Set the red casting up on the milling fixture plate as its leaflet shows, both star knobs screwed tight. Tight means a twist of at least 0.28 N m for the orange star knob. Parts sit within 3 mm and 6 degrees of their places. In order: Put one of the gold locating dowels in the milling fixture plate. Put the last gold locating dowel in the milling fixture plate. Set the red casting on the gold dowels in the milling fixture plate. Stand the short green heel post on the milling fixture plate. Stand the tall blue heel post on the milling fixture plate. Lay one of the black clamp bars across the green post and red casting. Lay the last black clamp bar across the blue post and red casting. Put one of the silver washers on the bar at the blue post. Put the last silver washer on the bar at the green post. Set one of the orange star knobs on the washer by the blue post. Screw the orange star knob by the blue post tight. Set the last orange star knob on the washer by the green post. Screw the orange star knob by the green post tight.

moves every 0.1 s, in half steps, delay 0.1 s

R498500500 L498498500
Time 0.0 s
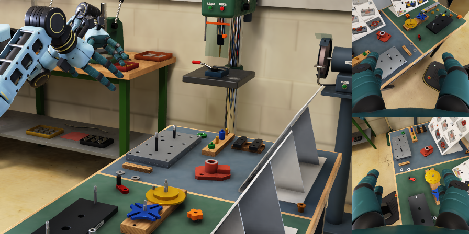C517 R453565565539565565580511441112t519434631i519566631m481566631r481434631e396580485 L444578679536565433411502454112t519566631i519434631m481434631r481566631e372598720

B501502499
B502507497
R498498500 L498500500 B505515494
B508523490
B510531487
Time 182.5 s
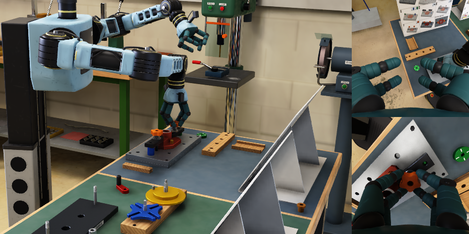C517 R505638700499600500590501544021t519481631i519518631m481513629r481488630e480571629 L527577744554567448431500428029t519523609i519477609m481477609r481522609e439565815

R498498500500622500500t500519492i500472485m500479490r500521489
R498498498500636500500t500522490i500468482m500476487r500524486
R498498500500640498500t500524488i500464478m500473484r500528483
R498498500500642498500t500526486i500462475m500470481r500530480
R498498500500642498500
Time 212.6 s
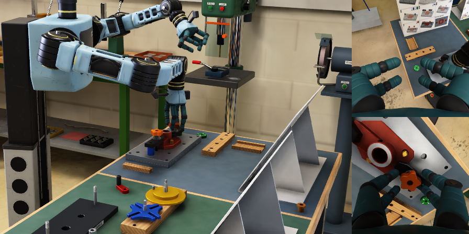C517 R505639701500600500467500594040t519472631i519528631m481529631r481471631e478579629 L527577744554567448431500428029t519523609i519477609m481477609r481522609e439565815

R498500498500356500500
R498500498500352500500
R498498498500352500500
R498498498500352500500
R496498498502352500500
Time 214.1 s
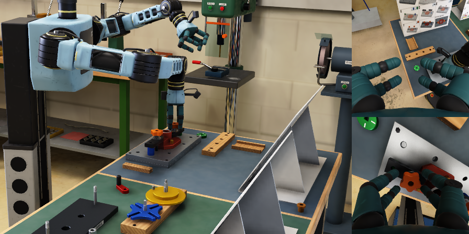C517 R504639700500600499517499401040t519472631i519528631m481529631r481471631e480572629 L527577744554567448431500428029t519523609i519477609m481477609r481522609e439565815

R498498498500350500500t500512500i500488500m500488500r500513500
R498500498500356500500t500512500i500488500m500488500
R498500498500394500500t500511500i500488500m500487500r500513500
Rt500509497i500486495m500486495r500514495
R498498496500476500500t500519491i500471485m500472486r500529485
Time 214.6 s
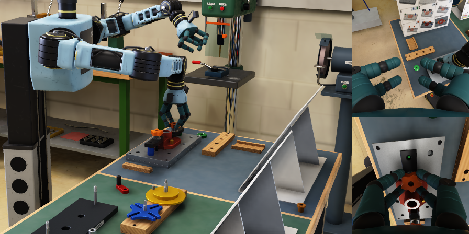C517 R504639701500600500591500459019t519483632i519518632m481517631r481481632e480571629 L527577744554567448431500428029t519523609i519477609m481477609r481522609e439565815

Rt499528483i500459471m500461472r500541471
Rt499526484i500460471m500462472r500541471
Rt499520487m500463473
R492494498502526500500t498513492i500463473m500466475r500536474
R492494500500570498500
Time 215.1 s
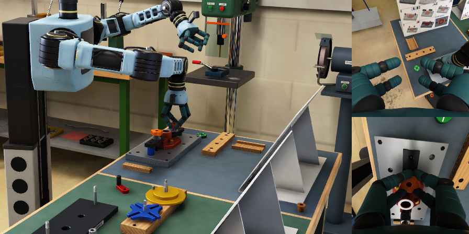C517 R505640700500600500595500469000t520497625i519513630m481510629r481488629e480571629 L528577744553567448431500428029t519523609i519477609m481477609r481522609e439565815

R494494500500612500500
R494494500500640500500
R494494500502638500500
R494494502502620498500
R494494502500598498500
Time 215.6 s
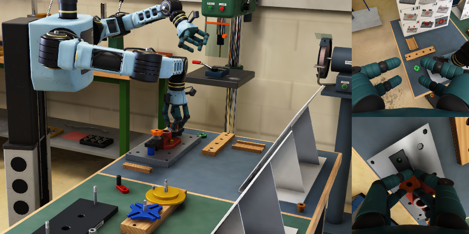C517 R505640700500600499556500417000t520497625i519513630m481510629r481488629e480572629 L528577744554567449431500428029t519523609i519477609m481477609r481522609e439565815

R494494502500584500500
R496494504500578500500
R496494504502576500500
R496494504502576498500
R496494504502576498500
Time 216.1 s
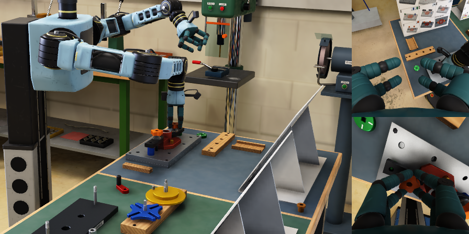C517 R505640700500600499499499400000t520497625i519513630m481510629r481488629e479573629 L527577744554567449431500428029t519523609i519477609m481477609r481522609e439565815

R496494504500578498500
R498494504500578500500
R498494504500578500500
R498494504500578500500
R498494504500570498500
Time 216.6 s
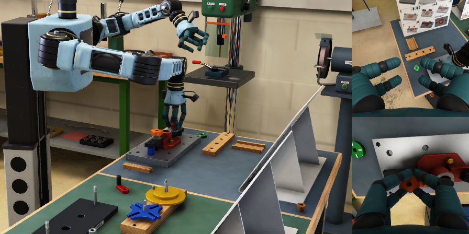C517 R504640700500600499451499413000t520497625i519513630m481511629r481488629e479574629 L527577744554567449431500428029t519523609i519477609m481477609r481522609e439565815

R500494504502556498500
R500494504502542498500
R500494504502534500500
R498498500500500500500
hold
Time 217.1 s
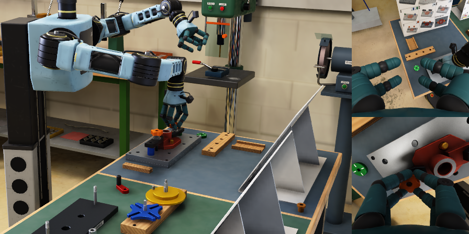C517 R504640700500600500424500434000t520496625i519512630m481511629r481489629e479574628 L527577744554567449431500428029t519523609i519477609m481477609r481522609e439565815

hold
hold
hold
R498498500500514500500
R498498500500526500500
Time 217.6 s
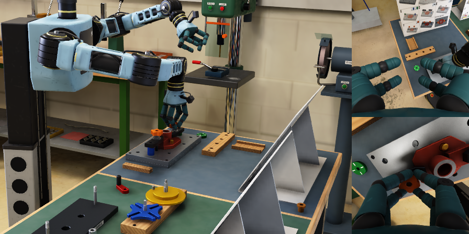C517 R504640700500600499427499431000t520497625i519513630m481510629r481488629e479574628 L527577744554567449431500428029t519523609i519477609m481477609r481522609e439565815

R498498500500526498500
hold
hold
hold
R500498500500506500500
hold
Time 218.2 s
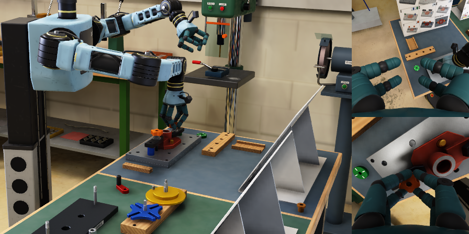C517 R504640700500600499421500439000t520496625i519512629m481510629r481488629e479574628 L527577744554567449431500428029t519523609i519477609m481477609r481522609e439565815

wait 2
R500498500500500500500t499508496i500480489m500481489r500520489
R500498500500494500500t500499500i500499500m500501500r500501500
R500498500500490500500t500498500i500502500m500502500r500498500
R498500500500488498500t499495501i500503500m500504500r500496500
R498500498500490498500t499486503i500510500m500511500r500489500
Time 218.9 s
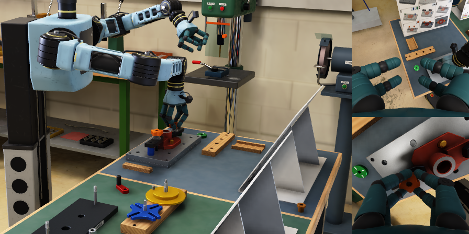C517 R504640700499600499423499436002t521496625i519514630m481513629r481487630e479574629 L527577744554567448431500428029t519523609i519477609m481477609r481522609e439565815

Rt498476505i500515500m500515501r500483501
Rt498470506i500513501r500481501
R504500504t498468505i500507500m500508501r500481501
R508500508502500500500t497467505i500502501r500483501
Rt497466504m500502501r500484501
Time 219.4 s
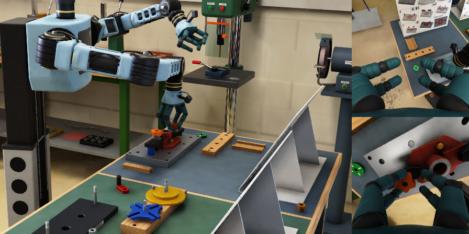C517 R502640698500600499426499433024t521486627i519526630m481527630r481476630e479574628 L526576743554567449431500428029t519523609i519477609m481477609r481522609e439565815

Rt497465503i500504501r500484501
Rt496465502r500484501
Rt498501500i500502500r500500501
Rt500517501r500508500
Rt501521501r500510500
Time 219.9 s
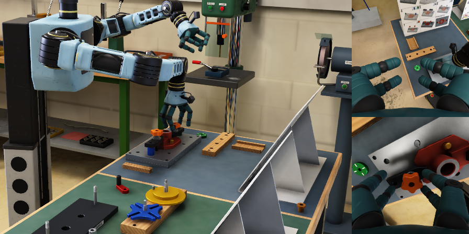C517 R505640701499600499426499433063t517450631i519529631m481529631r481461631e479574629 L528578745553567448431499428029t519523609i519477609m481477609r481522609e439565815

Ri500499500r500508500
hold
hold
hold
hold
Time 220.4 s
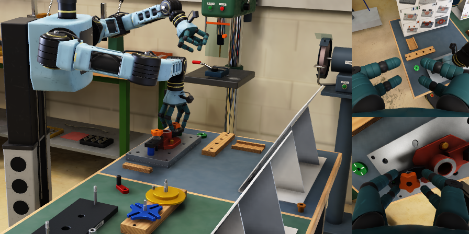C517 R504640700500600500426500433042t518471632i519529631m481529631r481471631e479574628 L527577744554567448431500428029t519523609i519477609m481477609r481522609e439565815

hold
hold
hold
R498474498
R498446498502500496500t500495500i500506500m500506500r500494500
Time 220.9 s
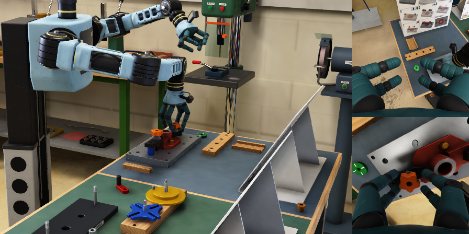C517 R504640700500600500426500433041t518471632i519528631m481529631r481472631e479574628 L527577744554567449431500428029t519523609i519477609m481477609r481522609e439565815

R494418494513500481500t500483500i500518500m500517500r500482500
R489402489526500463500t500477500i500524500m500524500r500476500
R481394485535500450500
R477390483541500444500
R475390483541500444500
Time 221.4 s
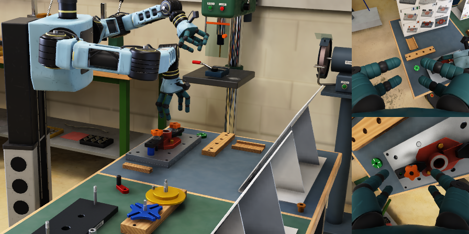C517 R504625699515598510427518434081t518450632i519548632m481548632r481452632e479568619 L527577744554567448431500428029t519523609i519477609m481477609r481522609e439565815

R477392485541498446500
R479406489536498452500
R482426491530498461500
R488454493519500475500
R492476496
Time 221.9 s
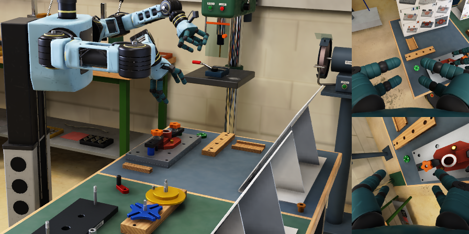C517 R500605697548581534442558443089t518447632i519553631m481553631r481447631e474563602 L527577744554567448431500428029t519523609i519477609m481477609r481522609e439565815

hold
hold
hold
hold
hold
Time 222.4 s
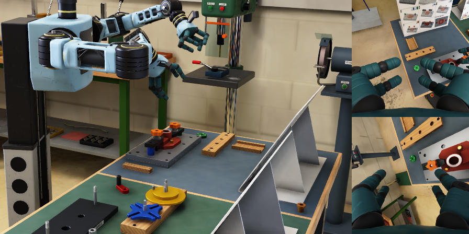C517 R500602697552577538445564446089t518447632i519553631m481553631r481447631e472563600 L527577744554567448431500428029t519523609i519477609m481477609r481522609e439565815

hold
R498500496
hold
hold
hold
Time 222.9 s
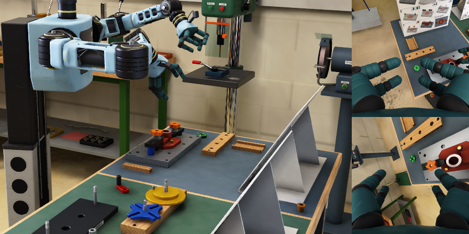C517 R500602697552577538445564446089t518447632i519553631m481553631r481447631e472563600 L527577744554567448431500428029t519523609i519477609m481477609r481522609e439565815

done
